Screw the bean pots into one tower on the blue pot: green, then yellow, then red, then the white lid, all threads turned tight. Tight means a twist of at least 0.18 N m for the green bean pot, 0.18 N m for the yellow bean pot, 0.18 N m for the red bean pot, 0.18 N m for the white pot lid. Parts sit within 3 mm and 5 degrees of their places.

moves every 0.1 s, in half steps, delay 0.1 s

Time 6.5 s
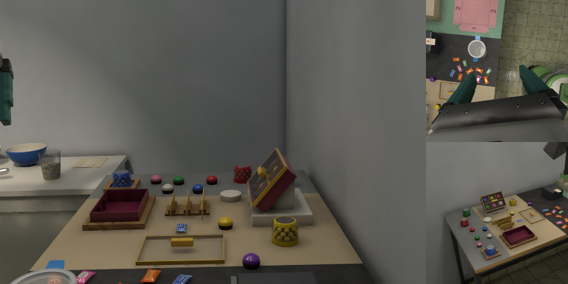C513 R412526411508591459404497473094e359458369

hold
B501500500
B505501500
B510503500
B515504500
B520504500
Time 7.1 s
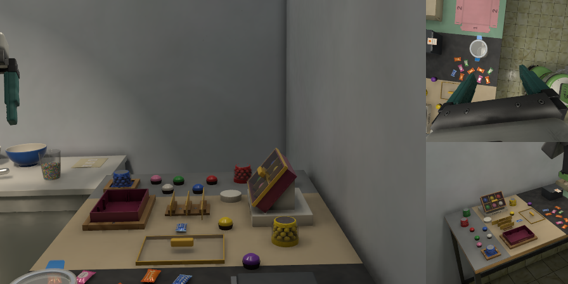C513 R415526411508591459404497473094e361458369

B524505500
B528507500
B532508500
B534508500
B536508499
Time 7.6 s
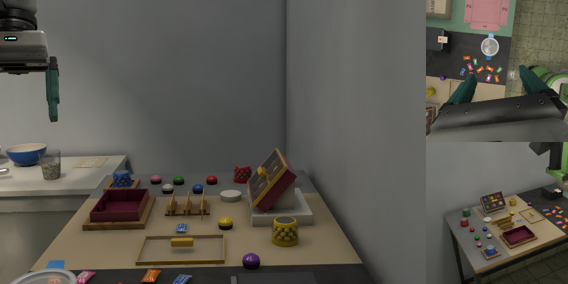C513 R430526415508591459404497473094e376458373

B538509499
B539509500
B539509500
B538509500
B537509500
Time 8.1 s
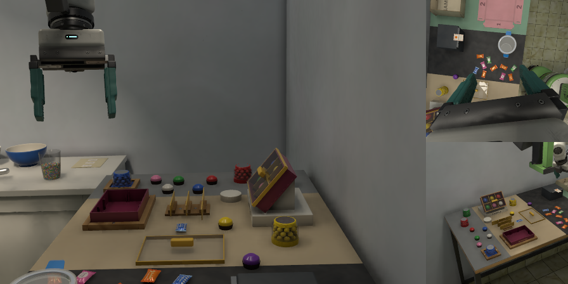C513 R451526420508591459404497473094e396458377

B536508500
B534507500
B530507500
B526507500
B523505500
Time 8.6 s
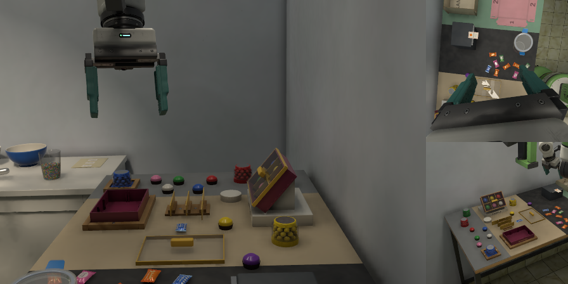C513 R470526424508591459404497473094e416458382

B519504500
B514503500
B508502500
hold
hold
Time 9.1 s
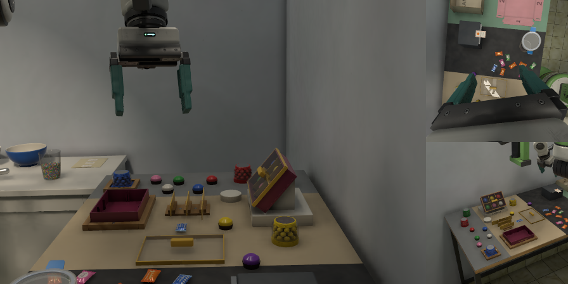C513 R478526426508591459404497473094e425458384

hold
hold
R509500518500496502480
R520500537500490502500
R533500561502484498500
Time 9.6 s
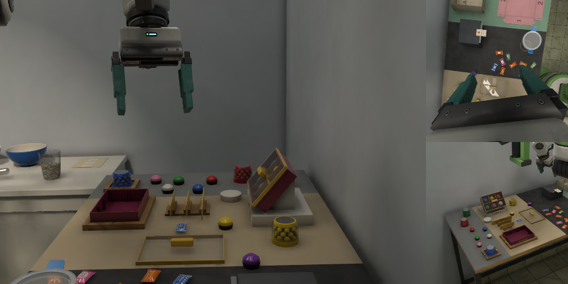C513 R479526428508591459404496471094e426458385

R544498578504478494500
R552500590507474488500
R554500594511470481500
R550500590513470479500
R550498588515472477500
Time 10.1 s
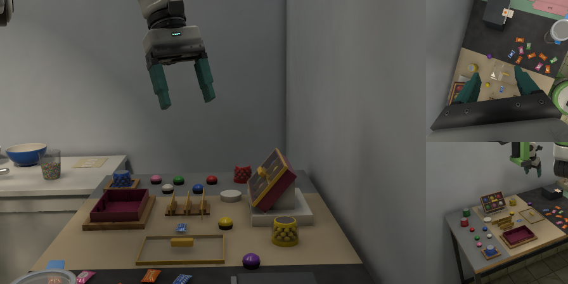C513 R491526450526591469414508450074e443460393

R548498586515474475500
R546498584515474475500
R548498588513472477500
R552498594513470477500
R555500600507472484500
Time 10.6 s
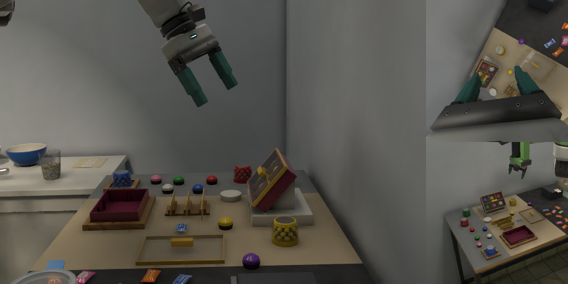C513 R505526474550586490433532433074e453466399

R553502602502474490500
R553504602498474494500
R551506600494474498500
R551508600492476498500
R551512600492476498500e552498586
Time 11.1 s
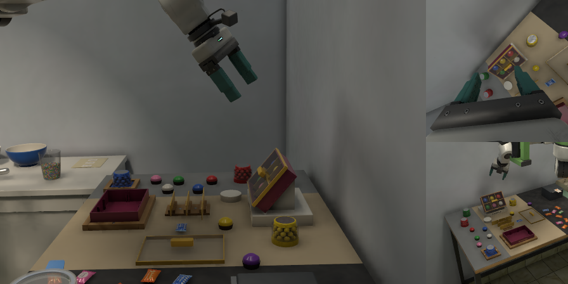C513 R519527501557582503453535419074e469469416

R551518598490476498500e546504586
R550522596490476498500e542510592
R548534594490476498500
R546544588488476499500
R542558580486478499500
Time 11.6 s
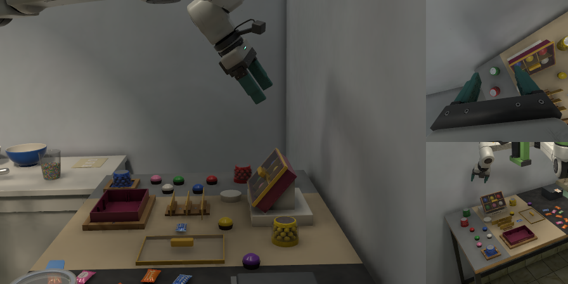C513 R532534527556582507473527407074e482472441

R537570572486478497500
R531586557486478497500
R524598543484478497500
R519604531484478497500
R513604523484480497500
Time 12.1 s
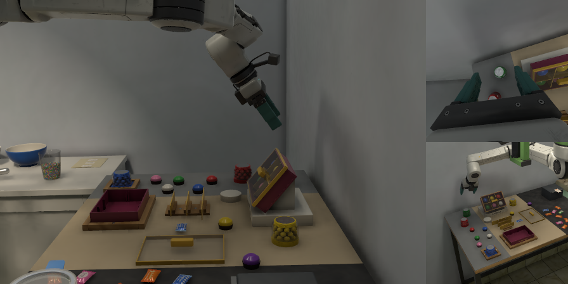C513 R541556544556582507493513401074e486483462

R509594514484482499500
R506580508486484499500
R504560504490488498500
R500542502494492498500
R500520500
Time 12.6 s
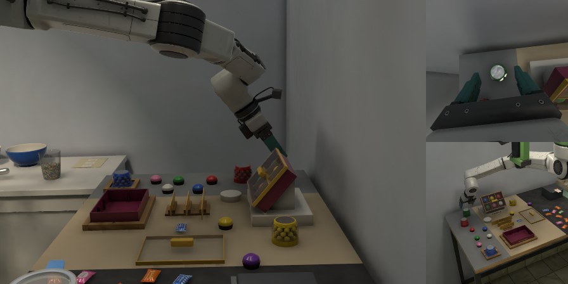C513 R543577547557582505508501400074e484494473

hold
hold
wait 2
R496508500
R496516502
R502528502
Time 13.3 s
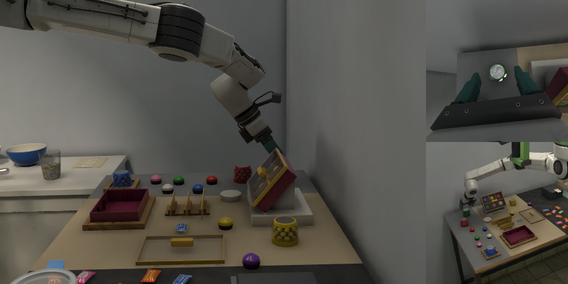C513 R543580547557582505509500400074e484496474

R512534501
R516538501
R518536503
R518530503
R514524501
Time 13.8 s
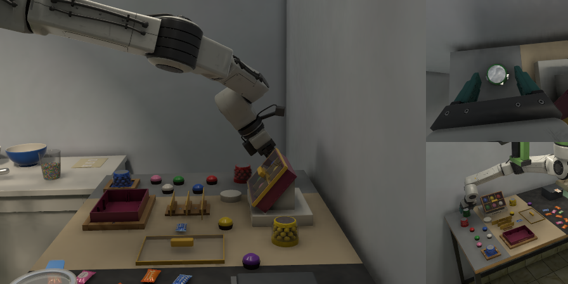C513 R546589548557582505509500400074e482502478

R510516502
R506512500
R504506500
hold
hold
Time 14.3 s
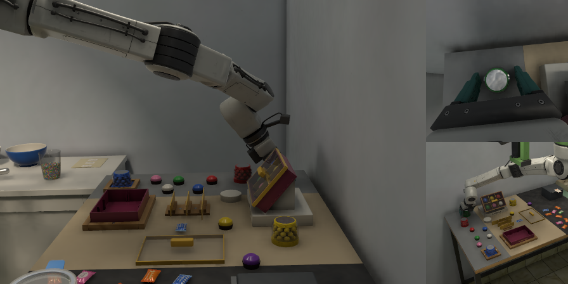C513 R549593548557582505509500400074e481505481

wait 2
R500498500498500500460
R500498500498500500460
R500500500500500500460
hold
R500500498500500500460
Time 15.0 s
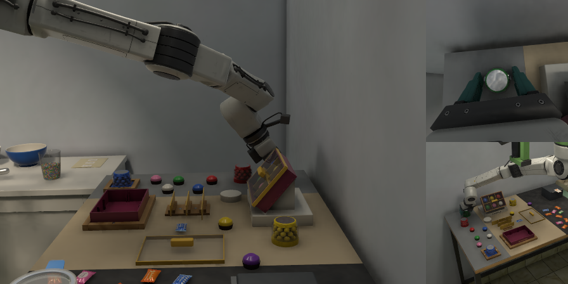C513 R549593548557582504509499400060e481505482

R498498500500500500460
R498498500500500500490
R500498500500500500490
R500496500500498500490
R500480502500492500500
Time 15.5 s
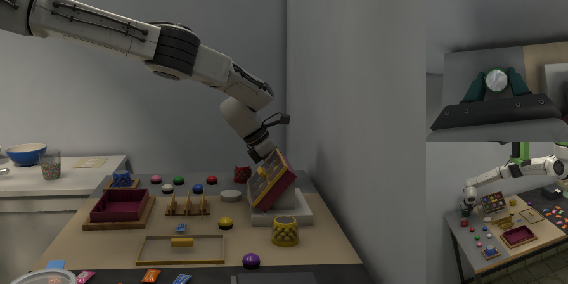C513 R549593548557582504509499400051e481505481

R500462502500484500500
R500436504500474500500
R496416504500464500500
R490402504500458500500e515438435
R480400505502456502500e511438433
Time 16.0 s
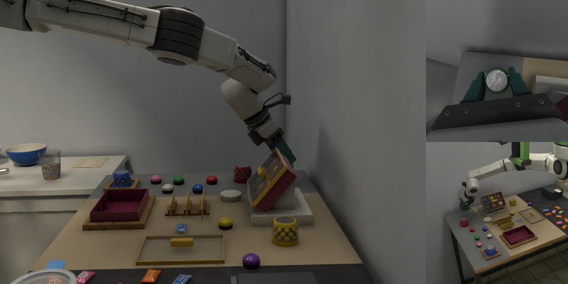C513 R548578549554582517531499405051e484498472

R464406504500458502500
R448418500500460500500
R430430499500458500500
R416442496500456502500
R402456494500454502500
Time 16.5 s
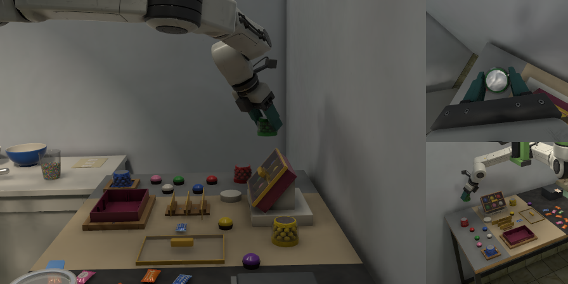C513 R535556549544582536565499424051e485483455

R394468495500454502500
R388480495500454502500
R386488493502454502500
R383496491502454502500
R383500491500454502500e488496464
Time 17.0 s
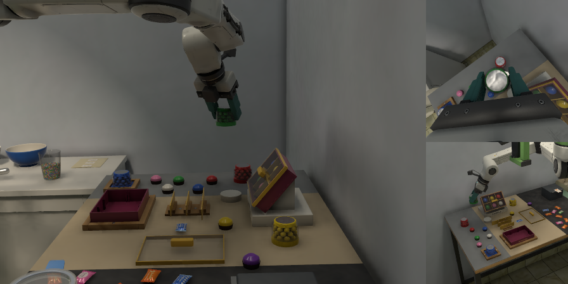C513 R506549547525582551591499458051e481479440

R383500491500454500500
R385500491500454500500
R385502489500454502500
R385510489500454502500
R387520489500454502500
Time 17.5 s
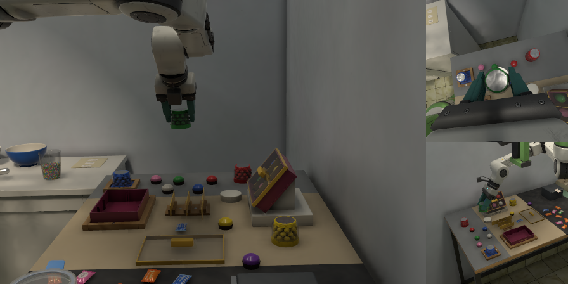C513 R475550544501583556600499499051e478479432

R389532489500454502500
R399546489500454502500
R411558490500456500500
R432564491500460500500
R450560492500466500500
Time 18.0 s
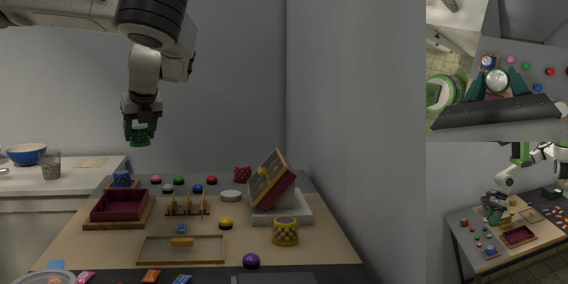C513 R449562542478582552592500539051e478488433

R470548495500476500500
R482534497500484500500
R492518498
R498506498498498500500
R500500500
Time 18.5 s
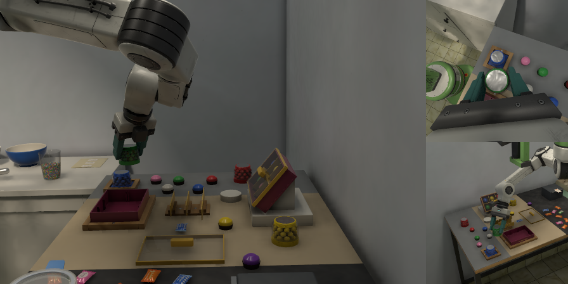C513 R443571541469582548584500554051e478497436

R500498500500500500500
hold
hold
R494500510
R487500523
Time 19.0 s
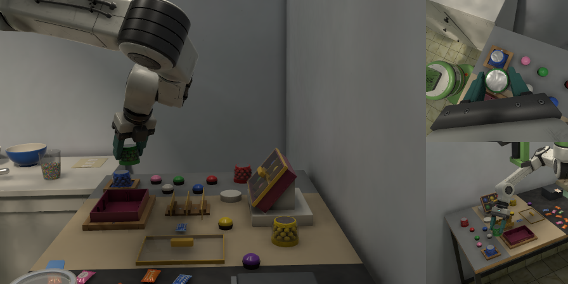C513 R443571541469583547584500554051e478496436

R480502535
R474504543
R472510545502500500500
R474516543
R478522537
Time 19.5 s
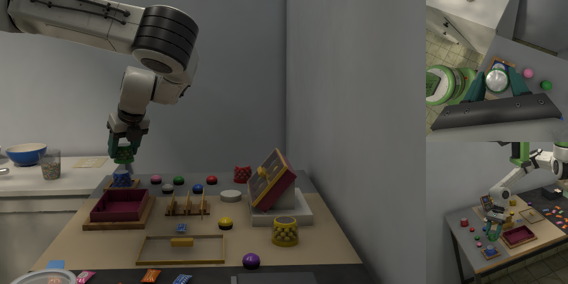C513 R437573551469582548584500554051e481499448

R483528529
R489532517
R494532508
R498524504
R500516502500502500500
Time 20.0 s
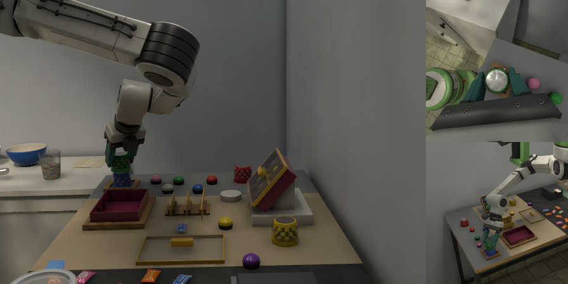C513 R433581557469582548584500554051e481505456

R502508500500512500500
R502504498500524500500
R502504500500532500500
R502504500498536500500
R502504500500538500500
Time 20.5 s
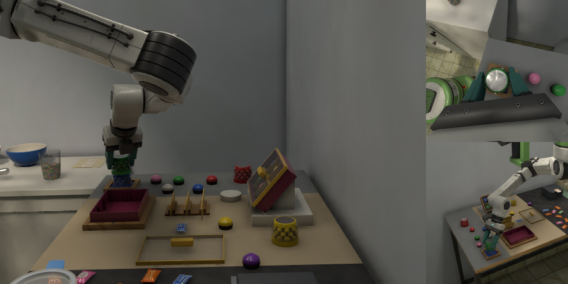C513 R434582557479582553592499538051e479509454

R504502500500540500500
R504502500500540500500
R504502500500540502500
R504502500500540502500
R504502500500540500500
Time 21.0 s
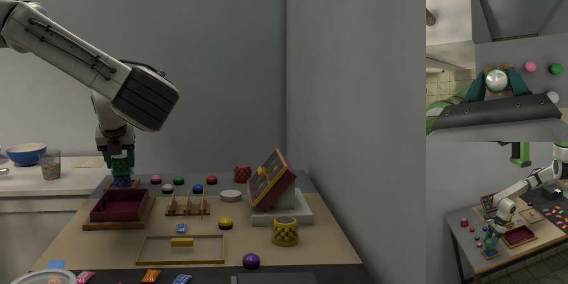C513 R435582557499582557600499503051e471524448

R504502500500540500500
R504502500500540502500
R504502500500540502500
R504502500500538500500
R502502500500524500500
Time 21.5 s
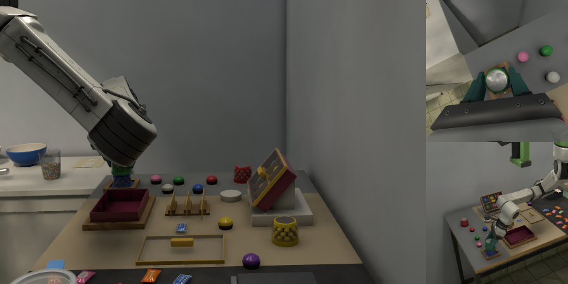C513 R436583557519582554595499468051e460539449

hold
hold
R500502500500502502515
hold
R500502500500500500500
hold
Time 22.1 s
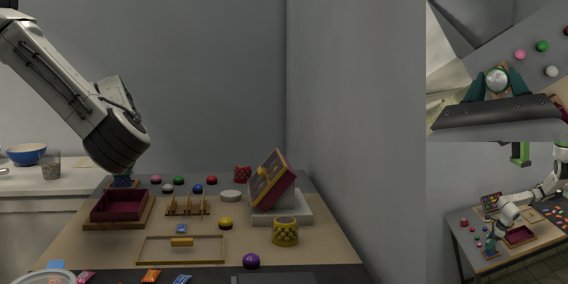C513 R436583557523582552592500460051e457542450

hold
hold
R500500500498498502500
R498502498490488504500
R496506496478476507500
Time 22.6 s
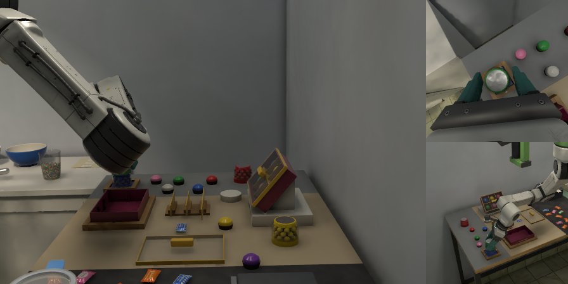C513 R436583557522583552592500461066e457542450

R494510496468460507500
R494510494462444508500
R494508492460426502500
R496508492460412496500
R498508492459402490500e545424600
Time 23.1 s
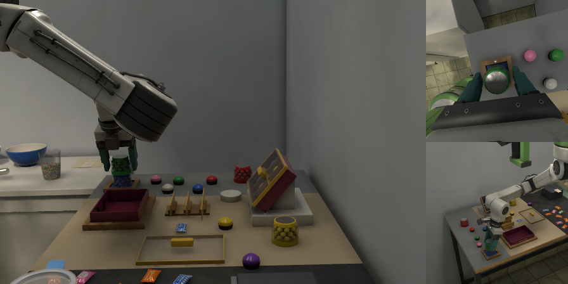C513 R435585555500595530600499504066e470529463

R502506492463394484500e531430603
R502504494475390485500e520436583
R502502496487390489500
R502500498496390494500
R500500500500390498500e511460522
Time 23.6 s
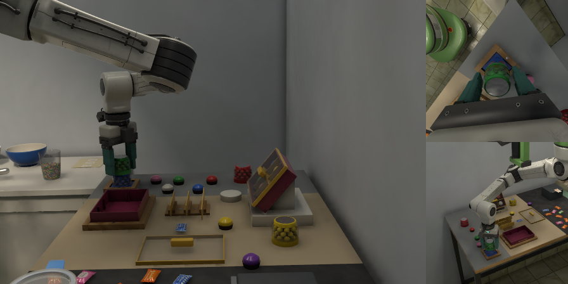C513 R435587554500600501553500585066e479510486

R500500500500390500500
R500500500500390500500
R500498500500390500500
R500498498500388500500e503468518
R500500500500388500500
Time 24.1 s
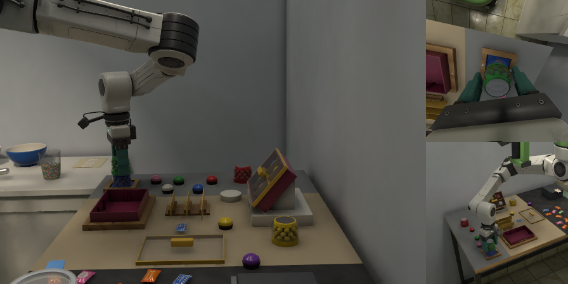C513 R435587554500600501455500589066e481499492

R500500500498390500500
R500500500498390500500
R500498500500390500500
R500498500500390500500e499478514
R498500498500396500500
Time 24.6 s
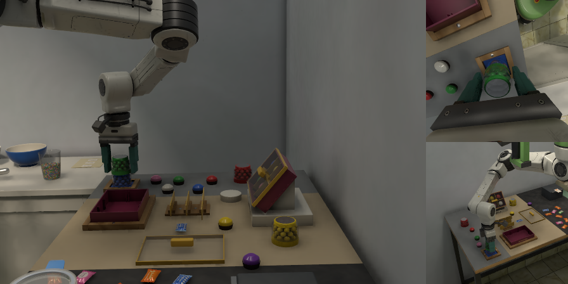C513 R435587554500600500400500507066e481490497

R500500500500434500500
R500498500500476500500
hold
R500500500500500500500
R500500500
hold
R500500500500500500460
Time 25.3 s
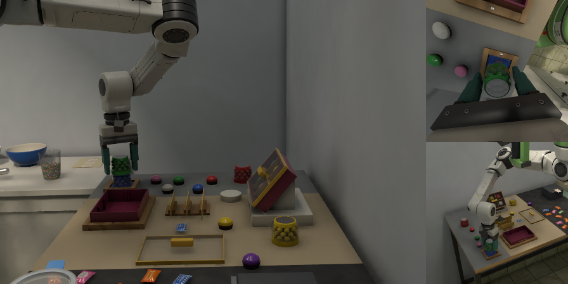C513 R435587554500600500409500458066e481487499

R500500500500500500460
R500500500500500500460
R498498498500500500460
R500498500500500500460
R500498500500500500490
R500498500500506500490
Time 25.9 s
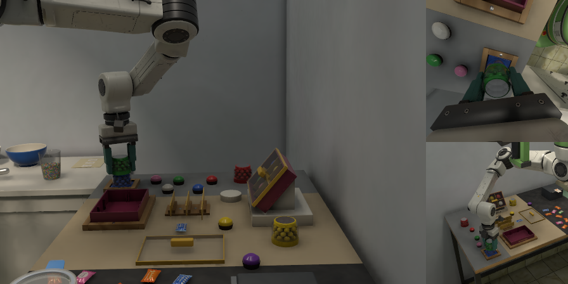C513 R435587554500600500409500458053e481487499

R500500500500534500490
R498500500500566500500
R498500498500590500500
R498500498500604500500
R498500498500610500500
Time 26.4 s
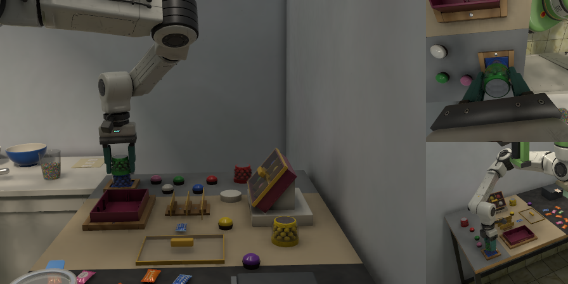C513 R435587554501600500400501499053e481490497

R498500500500612502500e499536478
R498502500500612502500
R498500500500612500500
R498500500500610500500e495542478
R498502500500610502500
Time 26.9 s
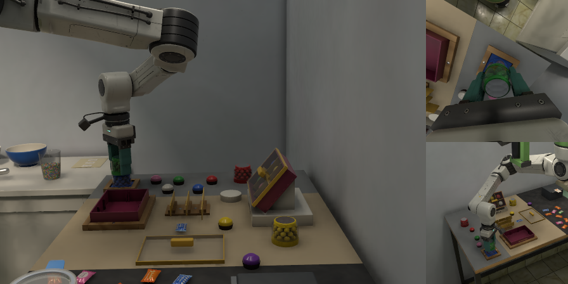C513 R435587554501600500448500585053e481498493

R498502500500612502500
R498500500500612500500
R498500500500612500500
R500500500500612500500e487548477
R500502500500612502500
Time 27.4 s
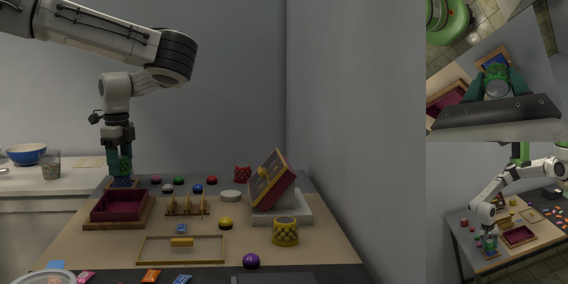C513 R435587554501600500547500588053e479509487

R500500500500612500500
R500500500500612500500
R500500500500612500500e475552479
R500500500500612500500
R500500500500612500500
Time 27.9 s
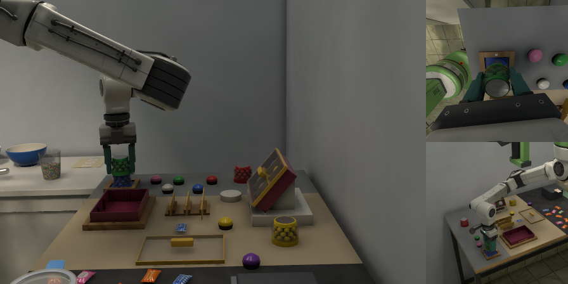C513 R435587554500600500600500504053e474522481

R500500500500610500500
R500500498500610500500e463556482
R500500498500612500500
R500500498500612502500
R500500498500612502500e476528493
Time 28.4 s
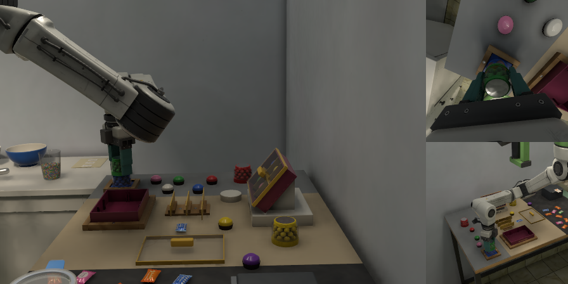C513 R435587554500600500555500416053e465536477

R500500498500612500500e494506498
R500500498498610500500e500500500
R498500498498608500500e494506500
R498500498500596500500e498504500
R498500500500576500500
